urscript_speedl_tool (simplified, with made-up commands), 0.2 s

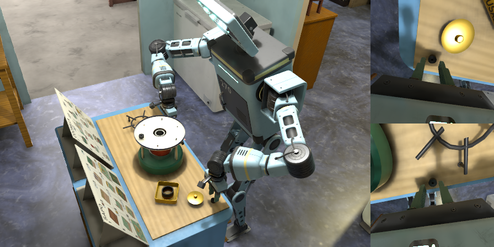R -65 1192 1422, 0 100 -1, -45 0 89, 33. L 150 1193 944, 0 100 0, -45 0 89, 33. Base. Camera 1247, 1 64 77, 100 -2 0

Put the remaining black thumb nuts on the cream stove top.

right: speedl(in_tool([-0.001, 0.005, 0.058, -0.02, -0.04, 0.00]), a=5)
right: rq_move(180)
left: speedl(in_tool([-0.002, 0.000, 0.057, -0.02, -0.04, 0.00]), a=5)
left: rq_move(178)
set_base([0.000, 0.000, 0.00])
